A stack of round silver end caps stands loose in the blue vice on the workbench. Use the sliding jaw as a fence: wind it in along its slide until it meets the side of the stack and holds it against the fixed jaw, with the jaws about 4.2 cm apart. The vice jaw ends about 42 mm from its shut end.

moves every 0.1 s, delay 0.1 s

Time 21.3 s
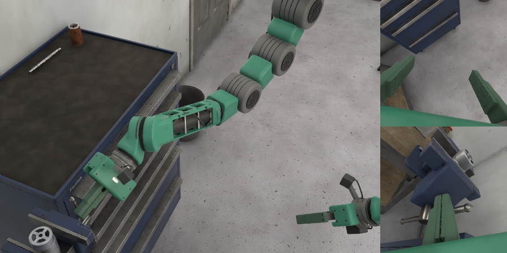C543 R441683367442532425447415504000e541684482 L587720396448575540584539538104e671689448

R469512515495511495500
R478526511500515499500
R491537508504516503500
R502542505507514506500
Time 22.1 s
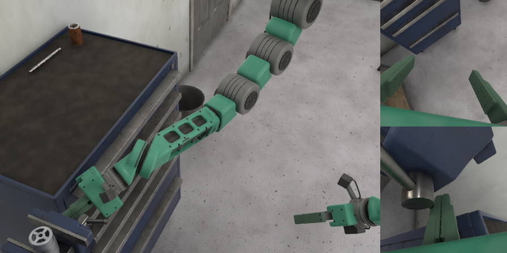C543 R430700373423529444455412517000e542685480 L585720396448575540584539537104e670689448

R536525490511489501500
R537514486509487500500
R533501484506487499500
R530492484504487498500
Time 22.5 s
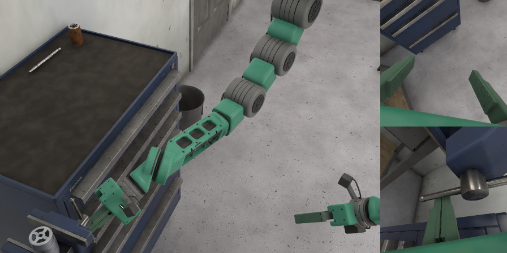C543 R442708371429536439456410498000e547690482 L586720396448575540584539537104e670689448

R528483484503487498500
R524474484502489499500
R516466485500493499500
R508462487498496498500
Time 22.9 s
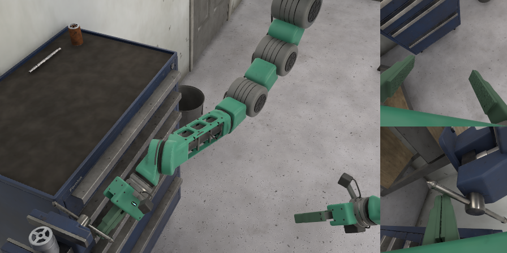C543 R452704366441541431455412486000e548690483 L586720396448575540584539537104e670689448

R498460491495499498500
R490462495493501498500
R480467500491502497500
R471468503489503497500
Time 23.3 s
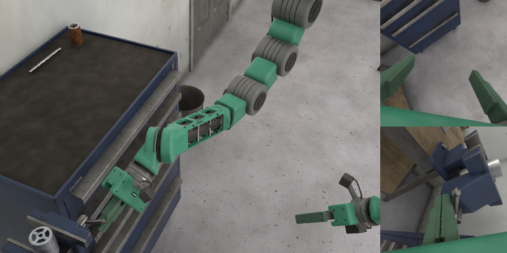C543 R453692364444540428452413488000e547686481 L587720396448575540584538538104e671689448

R462473508488504497500
R457480511488504496500
R457491515489505494500
R461501518491506493500
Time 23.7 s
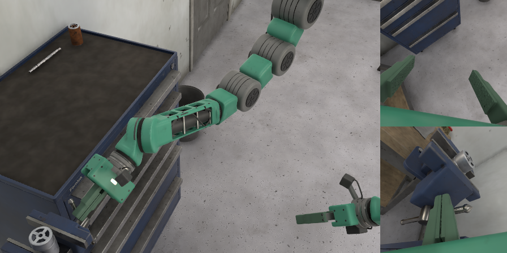C543 R441683365443533424447415504000e540682481 L586720396448575540584539537104e671689448

R468510516495511496500
R476524513499516499500
R490537508504516503500
R501543505508514506500
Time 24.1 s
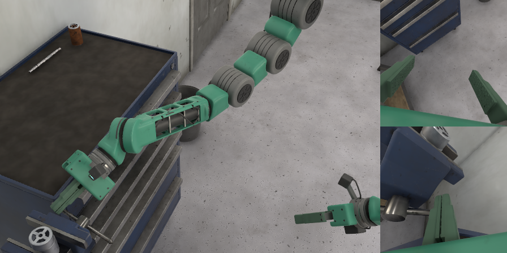C543 R428687371435530431443420519000e537678481 L586720396448575540584539537104e670689448

R512543504510510507500
R520540504510504506500
R527534500511498505500
R531531495511494502500
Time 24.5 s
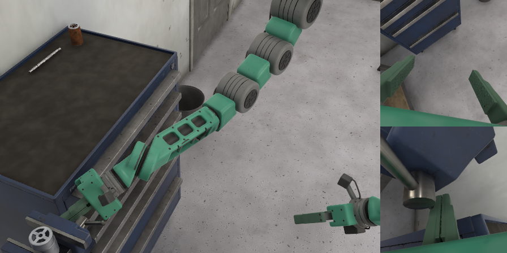C543 R429700372423529444455412517000e541683479 L585720396448575540584539537104e670689448

R535524490510490501500
R536513486509488500500
R533500484507486499500
R530490483505486498500
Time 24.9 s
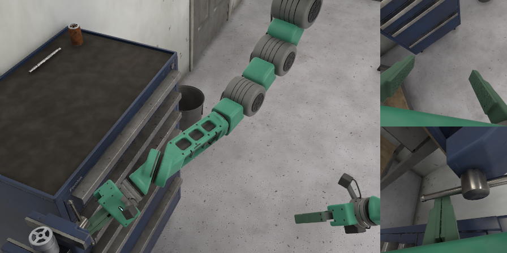C543 R442709369429535439456410499000e546688481 L586720396448575540584539537104e670689448

R527482483502487498500
R523474484501490499500
R516467485500493499500
R507462488498496498500
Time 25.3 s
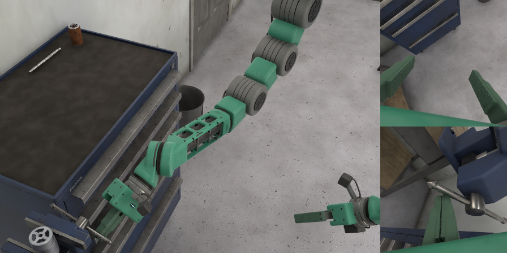C543 R452704365441541430455412486000e548688482 L586720396448575540584539537104e670689448

R497460492495499498500
R489461496493501498500
R480466500491503497500
R472468502490504498500
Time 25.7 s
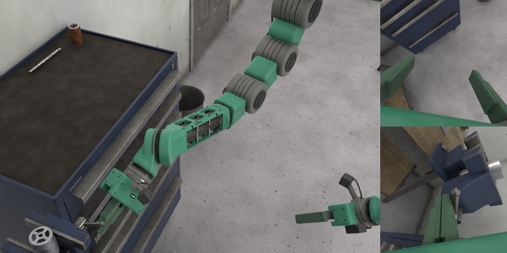C543 R453692362444540427452413488000e546684480 L586720396448575540584538538104e671689448

R470475505491503498500
R474484506493502498500
R480493507495502498500
R484496506495502499500
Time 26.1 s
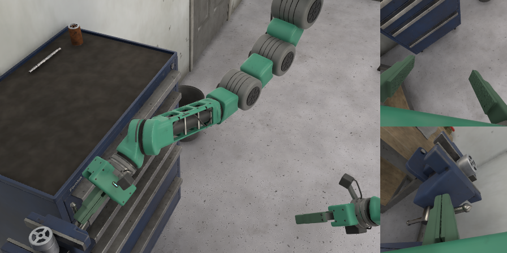C543 R443684363443534425448415500000e541680480 L586720396448575540584539537104e670689448

R487496505496502499500
R488497505497502499500
hold
hold
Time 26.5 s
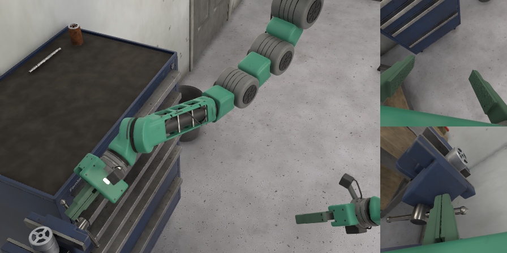C543 R439683365443531424446416506000e539679480 L586720396448575540584539537104e670689448

hold
hold
R497499502
hold
hold
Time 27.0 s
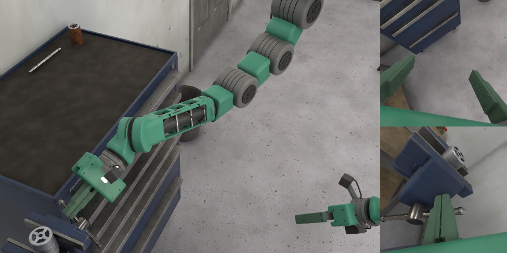C543 R438683365442531424446416506000e539678480 L586720396448575540584539537104e670689448

hold
R508498505502500501500
R519496510503499502540
R526492518502499501540
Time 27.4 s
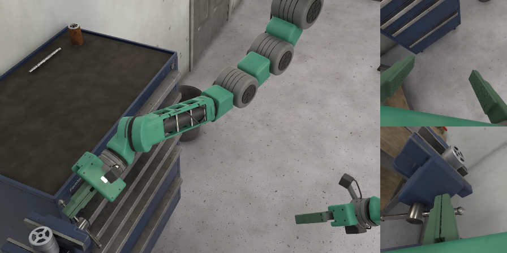C543 R438682366442531425447416506000e539679481 L586720396448575540584539537104e670689448

R524489525501500500540
R521482527500500500540
R519479527500500500540
R519477527500500500540
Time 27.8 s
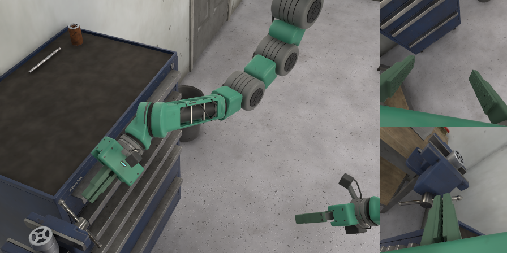C543 R449678375443532425448415504006e546688488 L586720396448575540584538537104e670689448

R519477526500500500540
R519475524500500500540
R516475521500500500540
R510483513500500500540
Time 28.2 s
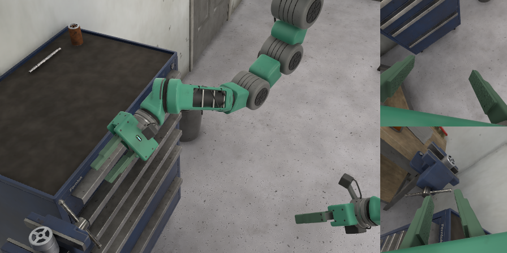C543 R457668386443532425448415504042e551692494 L586720396448575540584539537104e670689448

R503494504500500500540
R500499500500500500540
R500499499500500500535
R500499500
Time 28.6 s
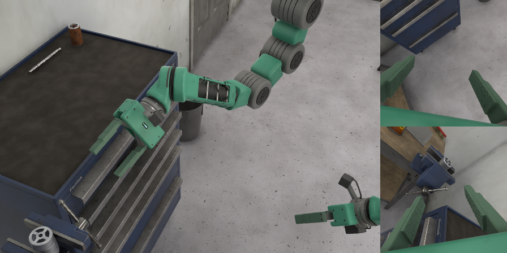C543 R459664389442532425448415503078e552692495 L586720396448575540584539537104e670689448

hold
hold
hold
hold
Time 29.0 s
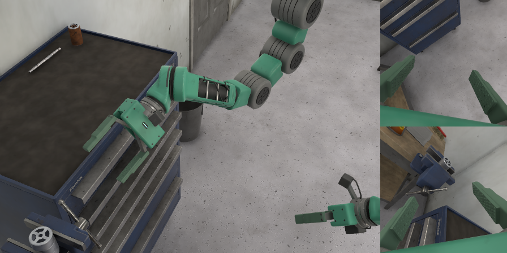C543 R459664389442532425448415503104e552692495 L586720396448575540584539537104e670689448

hold
hold
hold
hold
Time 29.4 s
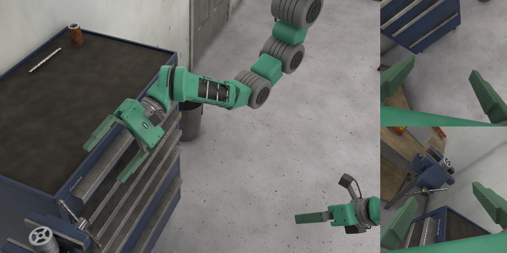C543 R459664389442532425448415503104e552692495 L586720396448575540584539537104e670689448

hold
hold
hold
hold
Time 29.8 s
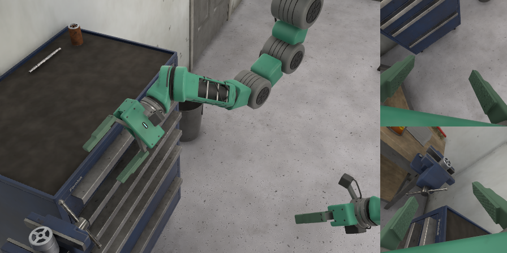C543 R459664389442532425448415503104e552692495 L586720396448575540584539537104e670689448

done
